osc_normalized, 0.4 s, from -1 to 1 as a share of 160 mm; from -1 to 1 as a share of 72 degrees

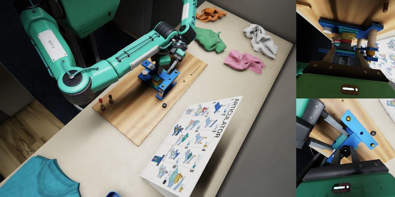R 535 0 937, 0 0 -100, 80 -60 0, 30. L 535 41 909, 1 -88 -47, 100 1 0, 65. Base. Camera 805 -487 1612, -26 42 -87, 77 63 7

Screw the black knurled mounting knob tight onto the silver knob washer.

[0.001, 0.004, -0.005, 0.000, 0.001, -0.093, 1.00, 0.000, 0.000, 0.000, 0.000, 0.000, 0.000, 0.00, 0.000, 0.000, 0.000]
